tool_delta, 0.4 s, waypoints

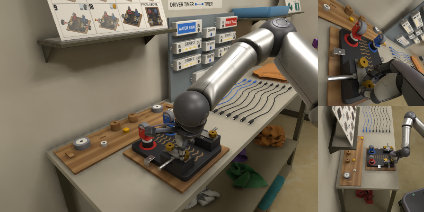R 47 350 475, -1 100 0, 7 0 100, 16, tips 16 25 104, 20 50 105, 6 57 106, -8 36 46. Base. Camera 426, -2 40 92, 100 5 0

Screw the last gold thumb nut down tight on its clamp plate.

R497500500500499500516t499490500i500512500m500508500r500499503
